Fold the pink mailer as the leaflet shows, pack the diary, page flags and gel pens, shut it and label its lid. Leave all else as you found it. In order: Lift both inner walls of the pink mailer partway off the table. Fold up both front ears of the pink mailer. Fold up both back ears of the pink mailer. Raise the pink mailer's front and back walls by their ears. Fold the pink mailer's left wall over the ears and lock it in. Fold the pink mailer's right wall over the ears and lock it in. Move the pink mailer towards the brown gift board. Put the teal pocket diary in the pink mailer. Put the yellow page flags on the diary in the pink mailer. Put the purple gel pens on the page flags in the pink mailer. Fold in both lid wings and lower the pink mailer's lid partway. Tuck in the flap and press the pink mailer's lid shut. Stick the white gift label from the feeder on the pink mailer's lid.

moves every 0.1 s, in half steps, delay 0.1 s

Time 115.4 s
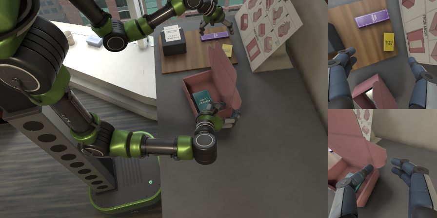C557 R541702380568541561567501425040t500471645i512528647m488528647e429677344 L545705487514597521596492472117t500567645i512433646m488434646e441668461

L568602528495492523500
L540602514497496516500
L517590506
L504570499
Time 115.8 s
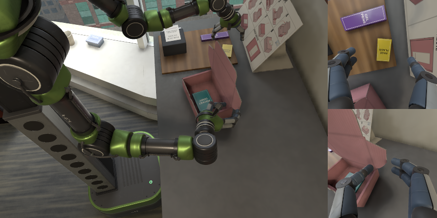C557 R541702380568541561567501425040t500471645i512528647m488528647e428677344 L556721492500598518597505477117t500567645i512433646m488434646e455660465

L498542498
hold
R498500500
hold
